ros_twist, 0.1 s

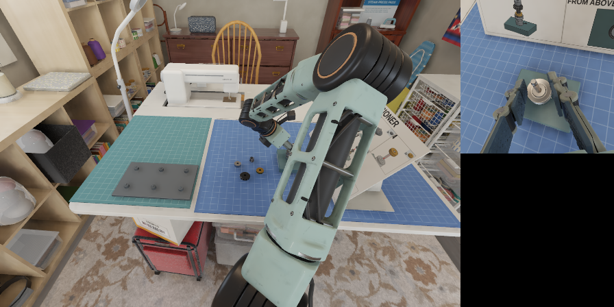R 348 -485 85, -14 -67 -73, -98 20 1, 34. Base. Camera -13 84 615, 60 -45 -66, -60 -80 0

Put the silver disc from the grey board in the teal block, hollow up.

twist: {linear: {x: 0.001, y: -0.001, z: -0.023}, angular: {x: 0.00, y: 0.00, z: 0.00}}
gripper: {position: 0.029}
cmd_vel: {linear: {x: 0.000, y: 0.000}, angular: {z: 0.00}}
